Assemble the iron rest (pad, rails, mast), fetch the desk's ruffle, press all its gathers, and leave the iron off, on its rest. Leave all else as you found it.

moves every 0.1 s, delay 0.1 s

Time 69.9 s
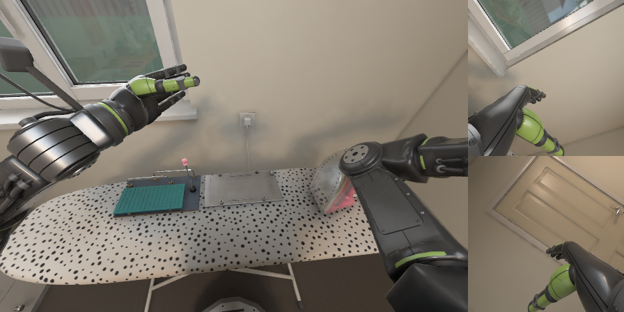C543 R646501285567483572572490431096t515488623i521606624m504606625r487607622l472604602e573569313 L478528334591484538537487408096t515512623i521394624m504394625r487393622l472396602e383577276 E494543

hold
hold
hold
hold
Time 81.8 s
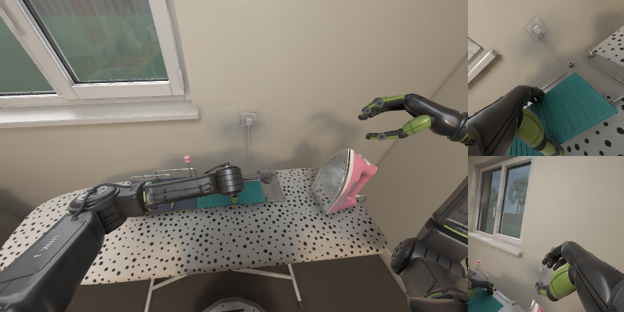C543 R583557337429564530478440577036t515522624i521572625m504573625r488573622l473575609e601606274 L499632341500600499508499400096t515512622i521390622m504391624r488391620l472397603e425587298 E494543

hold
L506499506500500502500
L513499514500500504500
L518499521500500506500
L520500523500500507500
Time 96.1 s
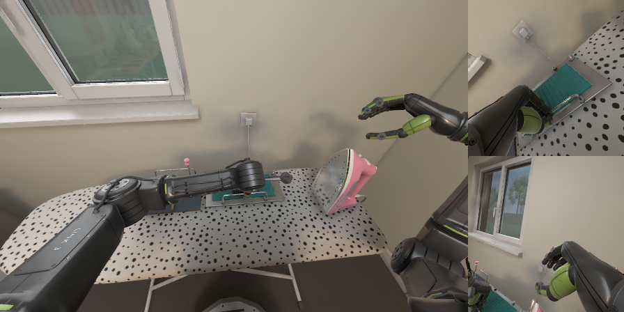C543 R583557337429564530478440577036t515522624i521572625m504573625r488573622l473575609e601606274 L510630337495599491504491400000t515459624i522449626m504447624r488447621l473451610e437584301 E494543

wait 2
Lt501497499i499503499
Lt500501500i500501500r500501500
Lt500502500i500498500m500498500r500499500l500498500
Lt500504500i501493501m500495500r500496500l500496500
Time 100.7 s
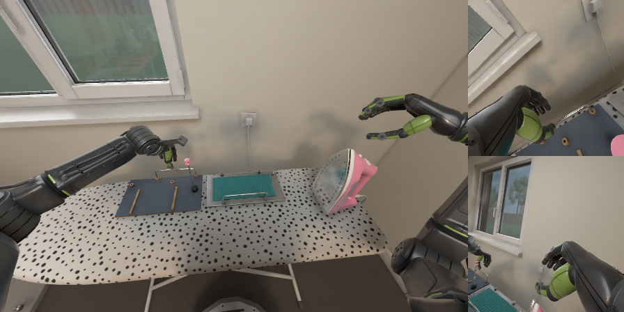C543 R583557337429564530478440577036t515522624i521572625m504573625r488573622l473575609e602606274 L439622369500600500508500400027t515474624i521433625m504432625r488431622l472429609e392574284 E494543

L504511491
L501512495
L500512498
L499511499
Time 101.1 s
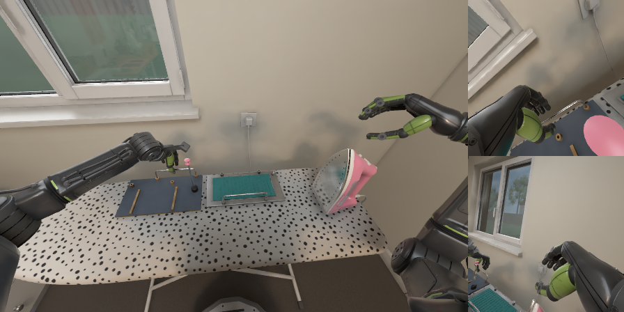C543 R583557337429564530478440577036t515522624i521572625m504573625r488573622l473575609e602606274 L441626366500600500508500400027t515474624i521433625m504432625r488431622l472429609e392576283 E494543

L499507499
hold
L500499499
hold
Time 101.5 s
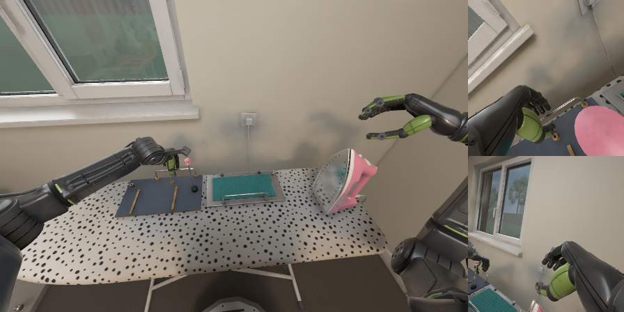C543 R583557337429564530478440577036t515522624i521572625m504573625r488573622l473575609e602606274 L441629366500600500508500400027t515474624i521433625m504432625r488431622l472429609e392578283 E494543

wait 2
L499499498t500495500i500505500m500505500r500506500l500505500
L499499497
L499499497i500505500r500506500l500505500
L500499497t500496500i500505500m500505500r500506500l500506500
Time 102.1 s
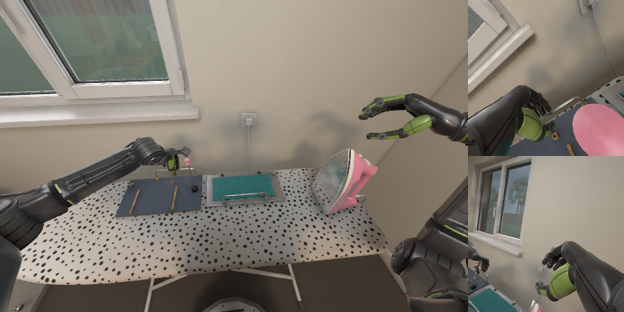C543 R583557337429564530478440577036t515522624i521572625m504573625r488573622l473575609e602606274 L441629366500600500508500400019t515471624i521437625m504436625r488436622l472434609e392578283 E494543

L500499497t500496500i500505500m500505500r500506500l500506500
L500499496t500496500i500505500m500505500r500506500l500506500
Lt500496500i500506500m500505500r500506500l500506500
L499499497t500496500i500506500m500505500r500506500l500506500
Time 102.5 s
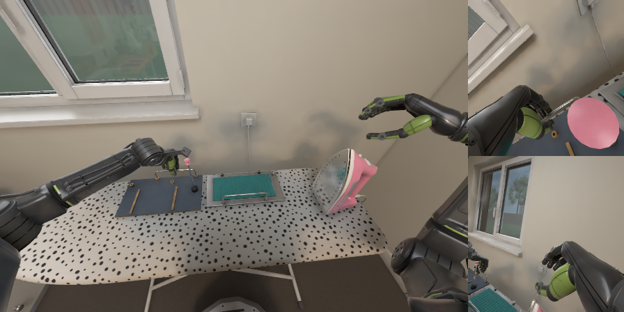C543 R583557337429564530478440577036t515522624i521572625m504573625r488573622l473575609e602606274 L441629365500600500508500400008t515466624i521443626m504442625r488444622l472441610e392578282 E494543

Lt500496500i500506500m500505500r500505500l500506500
Lt500496500i500505500m500505500
Lt500498499i500502499m501500500r500502499l500504500
Lt500494498i499503498m500500499r500503499
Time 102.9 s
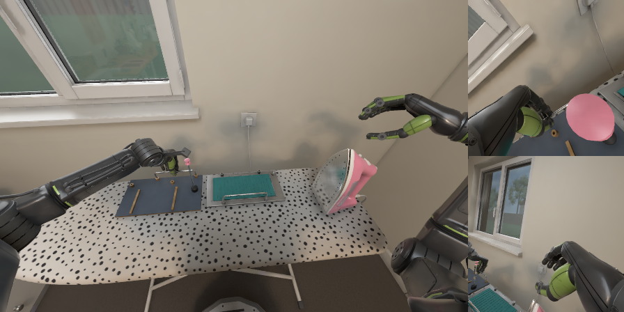C543 R583557337429564530478440577036t515522624i521572625m504573625r488573622l473575609e602606274 L441629365500600500508500400001t515464625i522448626m504447625r487447623l472447610e391578282 E494543

Lt501493497
Lt501492498i499503499m500501499l500502500
L499497499
L500491498t500496499i500503499m500501500r501503499
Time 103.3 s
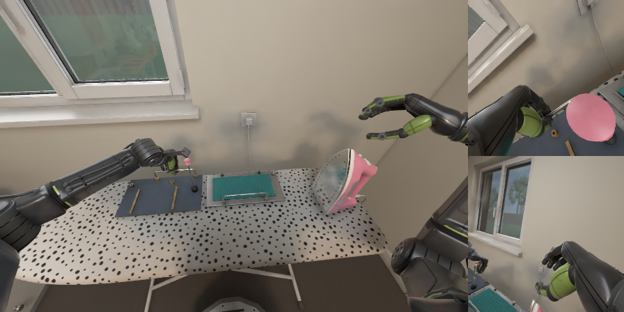C543 R583557337429564530478440577036t515522624i521572625m504573625r488573622l473575609e602606274 L441629365500600500508500400000t515460623i521449625m504447624r487449622l472449610e391578282 E494543

L500483499l501502499
L500477500
L501472500t501495499e499486504
L503463501e501482507
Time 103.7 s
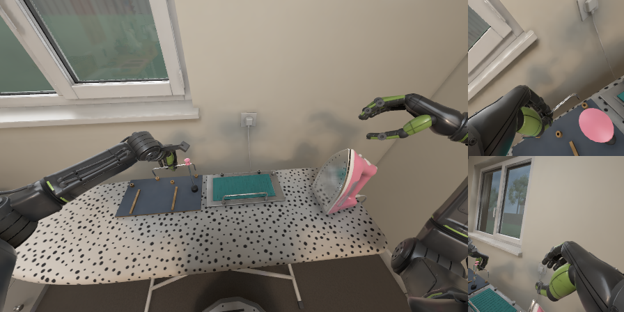C543 R583557337429564530478440577036t515522624i521572625m504573625r488573622l473575609e602606274 L441622365500600500508500400000t515460623i521449625m504448624r488451621l473451609e391576283 E494543

L504453503e503479509
L506448503i500504499e505479510
L508448503m500501500e508478512
L516456503499501500500e513479515
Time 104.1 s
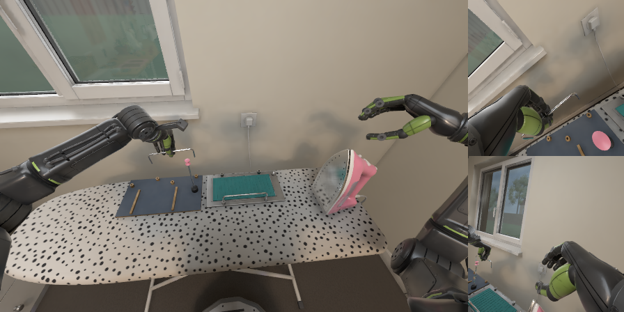C543 R583557337429564530478440577036t515522624i521572625m504573625r488573622l473575609e601606274 L443603366500600500508500400000t515459624i521449625m504448624r488451621l473452609e392567286 E494543

L525468502498502500500
L539482502498502500500t500495498
L549492502497502500500
L553498501497503501500
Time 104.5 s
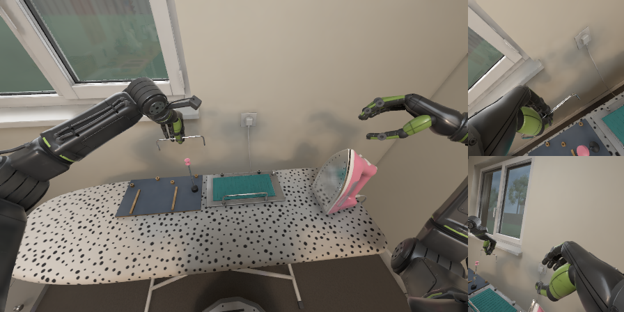C543 R583557337430564530478440577036t515522624i521572625m504573625r488573622l473575609e602606274 L457591368500600497506498400000t515459624i521449625m504449624r488451621l473452609e400560293 E494543

L553499500497503501500
L552502500498503501500e541496518
L549506500498503500500e540496515
L543514501498502500500
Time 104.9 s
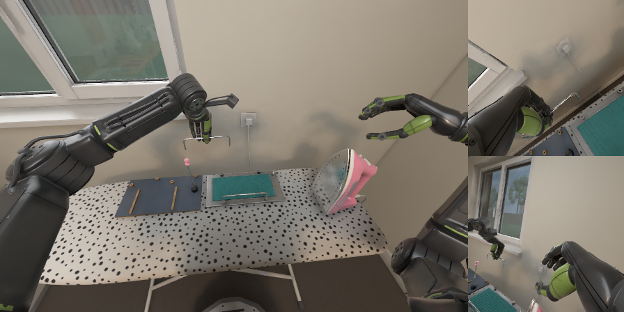C543 R583557337429564530478440577036t515522624i521572625m504573625r488573622l473575609e601606274 L480592368498600493502493400000t515459623i521449625m504449624r488451621l473452609e417558302 E494543

L537523501
L532535501
L527542501
L523544501
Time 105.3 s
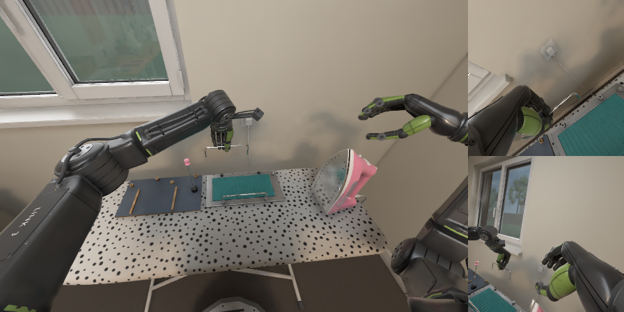C543 R583557337429564530478440577036t515522624i521572625m504573625r488573622l473575609e601606274 L497607369498600491500491400000t515459623i521449625m504449624r488451621l473452609e434565306 E494543

L521541500
L517531500
L512521499e515506500
L505511499e508502500
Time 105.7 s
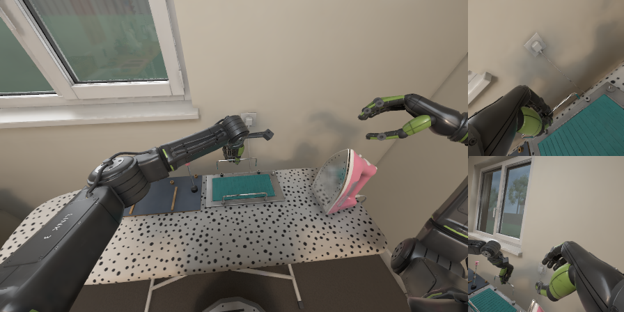C543 R583557337429564530478440577036t515522624i521572625m504573625r488573622l473575609e601606274 L504621369498600491500491400000t515459623i521449625m504449624r488451621l473452609e440571305 E494543

hold
hold
hold
hold
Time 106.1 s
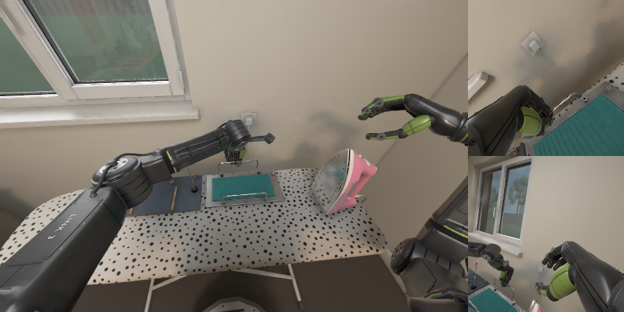C543 R583557337429564530478440577036t515522624i521572625m504573625r488573622l473575609e601606274 L505623369498600492500492400000t515459623i521449625m504449624r488451621l473452609e442572305 E494543

L503503499500502499500
L507508500500503499500
L505508500
L501506499500501500500
L499504499
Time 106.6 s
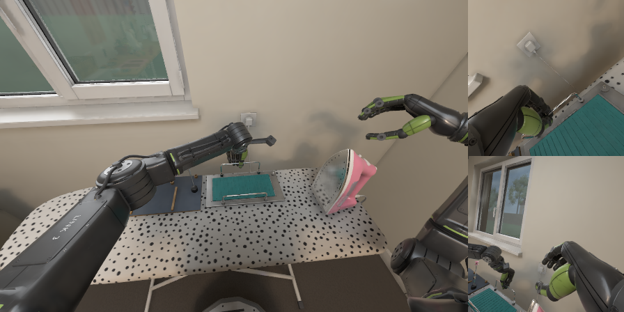C543 R583557337429564530478440577036t515522624i521572625m504573625r488573622l473575609e601606274 L507625370498600491497491400000t515459623i521449625m504449624r488451621l473452609e443573305 E494543

L499504499
L499505499
L499507499e502499500
L500508499e502497500
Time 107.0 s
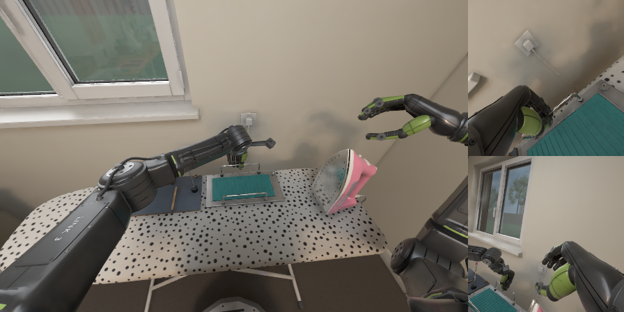C543 R583557337429564530478440577036t515522624i521572625m504573625r488573622l473575609e601606274 L507628370498600491497491400000t515459623i521449625m504449624r488451621l473452609e444574304 E494543

L499507499e502499500
Le502499500
L499500499
L499499499i499504499
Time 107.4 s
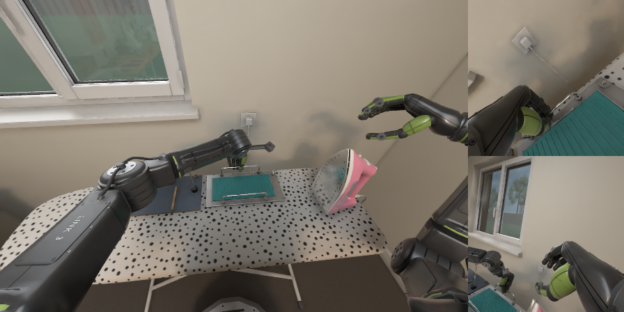C543 R583557337429564530478440577036t515522624i521572625m504573625r488573622l473575609e601606274 L507631370498600491497491400000t515459623i521449625m504449624r488452621l473451609e444574305 E494543

hold
hold
hold
hold
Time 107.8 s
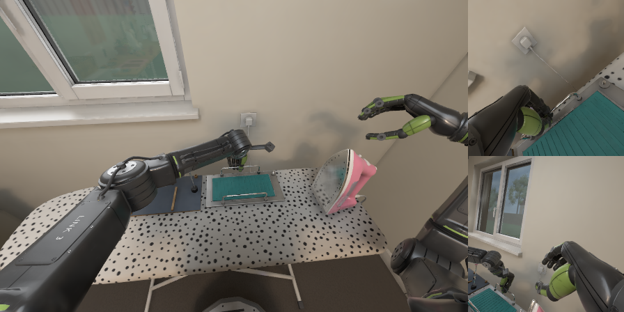C543 R583557337429564530478440577036t515522624i521572625m504573625r488573622l473575609e601606274 L507631370498600491497491400000t515459623i521449626m504449624r488452621l473451609e444574305 E494543

hold
L498499498
hold
hold
L499499499
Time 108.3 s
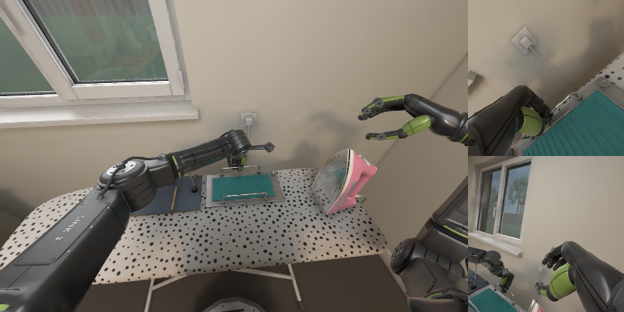C543 R583557337429564530478440577036t515522624i521572625m504573625r488573622l473575609e601606274 L507631370498600491497491400000t515459623i521449626m504449624r488452621l473451609e444574305 E494543

Lt501496499i500503499
Lt500499500i500501500
Lt500501500i500499500m500499500r500499500l500499500
Lt500503500i500496500m500496500r500496500l500497500
Lt500505500i500494500m500494500r500494500l500495500
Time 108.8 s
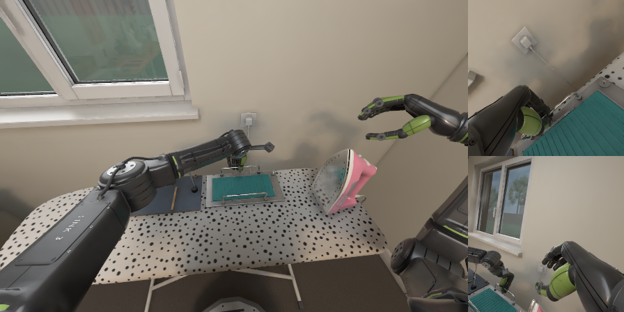C543 R583557337429564530478440577036t515522624i521572625m504573625r488573622l473575609e601606274 L507632370498600491497491400000t514460624i521449626m504449624r488452621l473451609e444574304 E494543

Lt501511500i500481500m500487501r500486500l499484501
Lt501509501i500480500m500489501r500489500
Li500488499m500492501r500490500l500490500
Lt500503500r499493500l500493499
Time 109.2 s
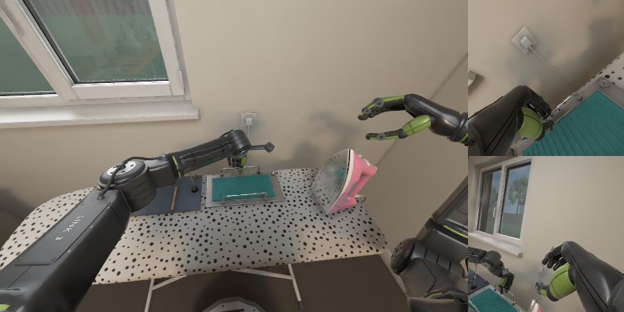C543 R583557337429564530478440577036t515522624i521572625m504573625r488573622l473575609e601606274 L507632370498600491497491400018t515470624i521437626m504437625r488440621l472438610e444574304 E494543

Li500501500m500498500
Lm500499500
hold
hold
